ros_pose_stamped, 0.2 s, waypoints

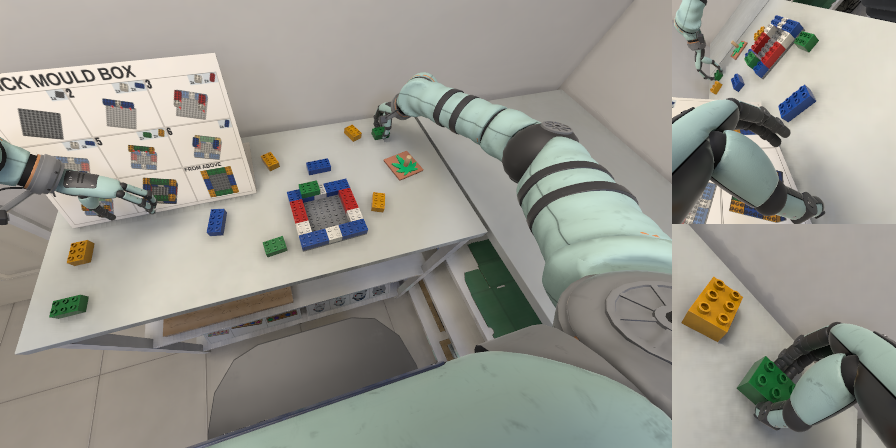R 690 -337 18, 0 0 -100, 100 3 0, 30, tips 13 18 104, 20 61 105, 5 61 105. L 502 300 86, 0 0 -100, -4 100 0, 62, tips 13 -2 104, 20 -77 105, 6 -77 105. Base. Head -15 53. Camera 141 -19 529, 46 -16 -87, -26 -96 4
right_pose: {position: {x: 0.6899, y: -0.3366, z: 0.0178}, orientation: {x: -0.697, y: -0.717, z: -0.001, w: 0.002}}
right_gripper: {position: 0.0302}
right_thumb: {thumb_x: 0.0129, thumb_y: 0.0180, thumb_z: 0.1045}
right_index: {index_x: 0.0200, index_y: 0.0606, index_z: 0.1052}
right_middle: {middle_x: 0.0053, middle_y: 0.0611, middle_z: 0.1050}
left_pose: {position: {x: 0.5024, y: 0.3004, z: 0.0862}, orientation: {x: -0.018, y: 1.000, z: -0.001, w: 0.001}}
left_gripper: {position: 0.0622}
left_thumb: {thumb_x: 0.0127, thumb_y: -0.0020, thumb_z: 0.1043}
left_index: {index_x: 0.0198, index_y: -0.0767, index_z: 0.1052}
left_middle: {middle_x: 0.0055, middle_y: -0.0768, middle_z: 0.1051}
base: {forward: 0.0000, left: 0.0000, turn_left: 0.000}
head: {pan: -0.270, tilt: 0.919}

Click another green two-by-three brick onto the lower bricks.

right_pose: {position: {x: 0.6900, y: -0.3364, z: 0.0181}, orientation: {x: -0.697, y: -0.717, z: -0.001, w: 0.002}}
right_gripper: {position: 0.0140}
right_thumb: {thumb_x: 0.0129, thumb_y: 0.0202, thumb_z: 0.1045}
right_index: {index_x: 0.0200, index_y: 0.0591, index_z: 0.1053}
right_middle: {middle_x: 0.0053, middle_y: 0.0596, middle_z: 0.1051}
left_pose: {position: {x: 0.5024, y: 0.3003, z: 0.0861}, orientation: {x: -0.018, y: 1.000, z: -0.001, w: 0.000}}
left_thumb: {thumb_x: 0.0124, thumb_y: -0.0021, thumb_z: 0.1041}
left_index: {index_x: 0.0198, index_y: -0.0769, index_z: 0.1052}
left_middle: {middle_x: 0.0055, middle_y: -0.0771, middle_z: 0.1048}
